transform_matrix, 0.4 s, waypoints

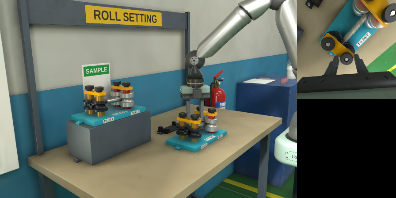R 237 -379 983, 0 0 -100, -73 69 0, 42. Base. Camera 1135 193 1272, -72 -66 -20, -67 74 -3
matrix: -0.687 -0.727 -0.002 0.237 -0.727 0.687 -0.002 -0.379 0.003 0.000 -1.000 0.983; gripper: 0.042
base: 0.000 0.000 0.000

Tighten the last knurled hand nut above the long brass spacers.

matrix: 0.201 -0.980 -0.007 0.238 -0.980 -0.201 0.001 -0.379 -0.003 0.006 -1.000 0.983
